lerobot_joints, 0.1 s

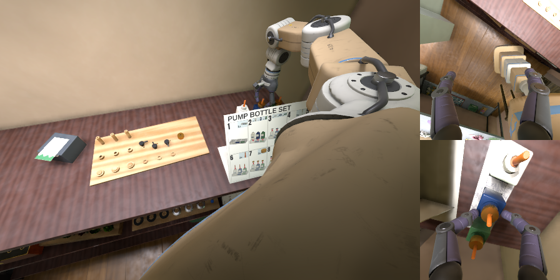R joints 82 71 -104 43 -74 14 83, 284 -682 941, -1 1 -100, 95 -33 -1, 42, tips 0 -29 146, 0 29 146. L joints 155 29 -133 96 -84 52 -131, 355 311 1280, 0 0 -100, 0 -100 0, 126, tips 0 75 146, 0 -74 147. Torso joints 605. Base. Head -48 53. Camera 65 -57 1466, 40 -44 -80, -74 -67 0
{"right_j1.pos": 82.4, "right_j2.pos": 71.3, "right_j3.pos": -103.6, "right_j4.pos": 43.0, "right_j5.pos": -73.9, "right_j6.pos": 13.6, "right_j7.pos": 82.8, "right_grip.pos": 33, "right_thumb_x.pos": 0.0, "right_thumb_y.pos": -29.5, "right_thumb_z.pos": 145.9, "right_index_x.pos": 0.0, "right_index_y.pos": 29.0, "right_index_z.pos": 146.4, "left_j1.pos": 154.6, "left_j2.pos": 28.5, "left_j3.pos": -133.0, "left_j4.pos": 96.1, "left_j5.pos": -83.8, "left_j6.pos": 52.1, "left_j7.pos": -131.3, "left_grip.pos": 100, "left_thumb_x.pos": 0.0, "left_thumb_y.pos": 74.5, "left_thumb_z.pos": 146.0, "left_index_x.pos": 0.0, "left_index_y.pos": -74.0, "left_index_z.pos": 146.6, "t1.pos": 605.3, "forward.pos": 0.0, "left.pos": 0.0, "turn_left.pos": 0.0, "pan.pos": -48.1, "tilt.pos": 53.3}

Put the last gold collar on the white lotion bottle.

{"right_j1.pos": 83.9, "right_j2.pos": 71.7, "right_j3.pos": -103.5, "right_j4.pos": 43.3, "right_j5.pos": -75.3, "right_j6.pos": 12.8, "right_j7.pos": 82.4, "right_grip.pos": 41, "right_thumb_x.pos": 0.0, "right_thumb_y.pos": -38.5, "right_thumb_z.pos": 145.9, "right_index_x.pos": 0.0, "right_index_y.pos": 38.0, "right_index_z.pos": 146.4, "left_j1.pos": 154.6, "left_j2.pos": 28.6, "left_j3.pos": -133.0, "left_j4.pos": 96.1, "left_j5.pos": -83.8, "left_j6.pos": 52.1, "left_j7.pos": -131.3, "left_grip.pos": 100, "left_thumb_x.pos": 0.0, "left_thumb_y.pos": 74.5, "left_thumb_z.pos": 146.0, "left_index_x.pos": 0.0, "left_index_y.pos": -74.0, "left_index_z.pos": 146.6, "t1.pos": 605.3, "forward.pos": -0.1, "left.pos": -0.1, "turn_left.pos": 0.0, "pan.pos": -48.1, "tilt.pos": 53.3}
